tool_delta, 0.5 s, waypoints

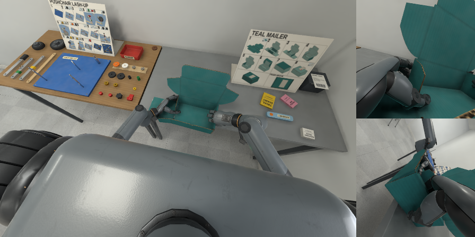R 205 618 276, -3 89 45, -97 -14 21, 17, tips 17 28 123, 25 60 124, 6 63 124, -14 63 121. L 1 639 370, 90 43 3, -13 36 -92, 71, tips 29 -16 124, 30 -111 121, 6 -96 125, -17 -101 120. Base. Head 12 66. Camera 1456, 0 91 41, 100 0 0

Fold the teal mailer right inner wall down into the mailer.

R492500501503511501490t500508500i499498500m500497500r500496500 L492509504498499501515t488517500i500503501m500502500r501504501 B500500500
